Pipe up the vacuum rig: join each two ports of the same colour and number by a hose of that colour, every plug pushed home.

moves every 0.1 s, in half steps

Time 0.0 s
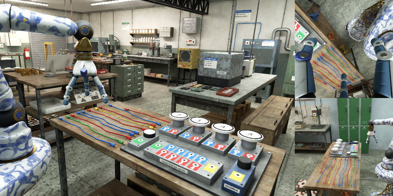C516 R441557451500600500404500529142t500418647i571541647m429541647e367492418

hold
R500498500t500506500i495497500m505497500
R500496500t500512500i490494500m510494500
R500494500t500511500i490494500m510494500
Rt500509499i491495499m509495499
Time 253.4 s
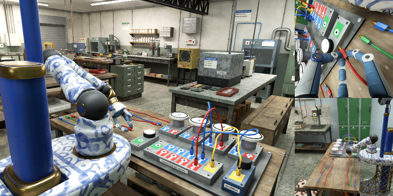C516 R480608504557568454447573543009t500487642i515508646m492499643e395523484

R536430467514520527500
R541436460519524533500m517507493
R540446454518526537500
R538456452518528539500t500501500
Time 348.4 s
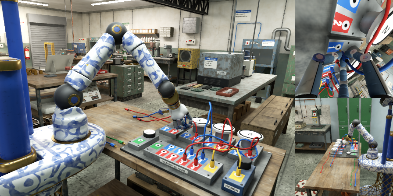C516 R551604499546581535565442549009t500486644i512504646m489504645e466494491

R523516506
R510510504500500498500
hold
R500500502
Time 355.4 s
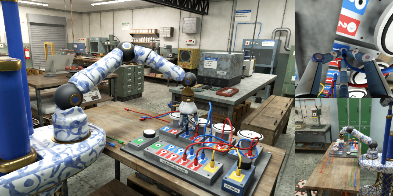C516 R553607500506600504580492560021t500480647i516509646m484508646e474514507

R496476497i504502501m492506501
R489464492500500502500i501500500
R482452487t500497500i502502500m493505500
R475436482t500494500i504503500m492505500
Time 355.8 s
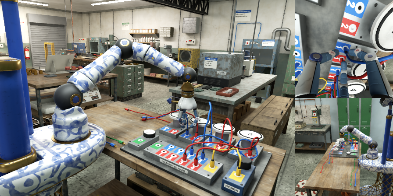C516 R551600498505600504580493560033t500477647i520511647m477514647e471510506

R472420487498502502500t500495500m497502500e464460494
R477400506497508504500m501499500e464466498
R482390525497516506500m503498500e470474499
R483388540499524508500e478484500
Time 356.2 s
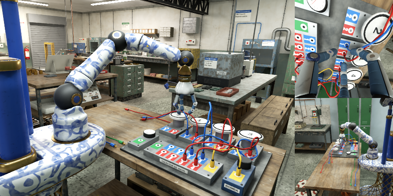C516 R546580499504600503583495555041t500472647i524514647m474515647e464502505

R479392553498530510500
R472406570498532512500
R466426586498534512500
R459456599500538514500
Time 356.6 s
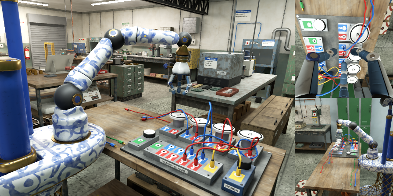C516 R540560513498600502594502535040t500472647i524514647m475514647e460501506

R457490604500538514500t500504500i496498500m504498500
R455522604499538516500t500505500i495497500m505497500e496532540
R457544600501540516500t500505500e495536542
R460562593502538514500i498498499m503498499e496540540
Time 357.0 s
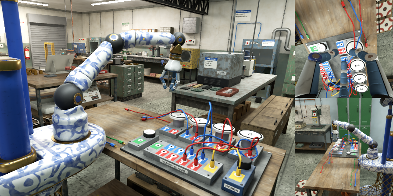C516 R531562534488599503599512507031t500476647i520512647m479512647e459506514

R464576585500538514500t500511496i487492494m513492494
R469584580500536514500t500502500i498499500m502499500
R472592574500536514500t500508497i490494496m510494496
R475598569500534512500t500496502i505503503m496502503
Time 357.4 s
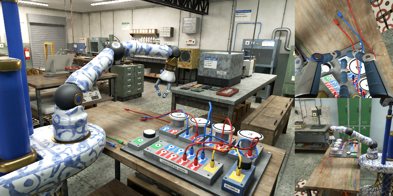C516 R524579551479598507596521480017t500483645i514508645m486508645e459516521

R477602563500530510500
R481606556501528508500e503556531
R486604546501524506500e502556527
R490594535501516504500m499501500e503550521
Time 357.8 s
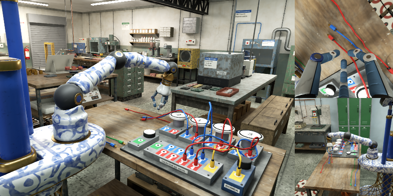C516 R519601564475596511588528461024t500479647i518510647m483510647e460528527

R494574521502508502500
R498550510502504500500
R499528504
R500512500
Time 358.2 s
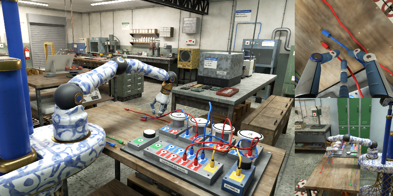C516 R519613567474596512586529458025t500479647i518510647m483510647e462534529

hold
hold
hold
hold
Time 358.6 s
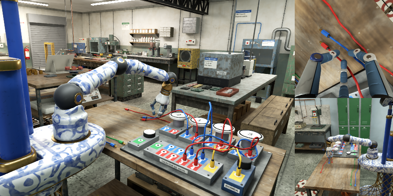C516 R519614567474596513586529458025t500479647i518510647m483510647e461534529

R500500500
B500505500
B499515500
B498527500
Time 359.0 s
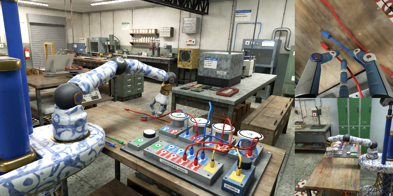C516 R517614568474596513586529458025t500479647i518510647m483510647e460534530

B498536500
B498539500
B498536500
B498527500
